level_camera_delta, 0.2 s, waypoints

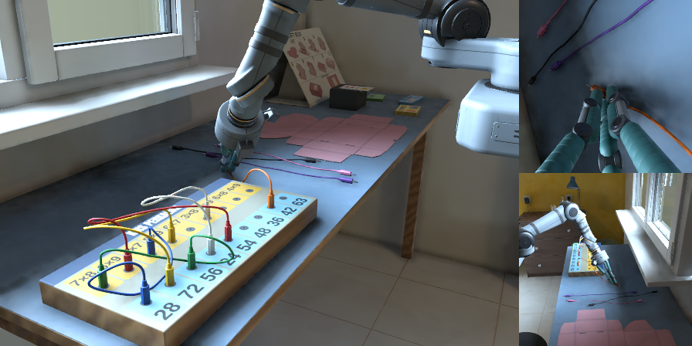R -75 406 1141, -20 77 61, 94 32 -10, 8. Camera 430, 0 35 94, 100 0 0

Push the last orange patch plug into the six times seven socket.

R499466483498506505493
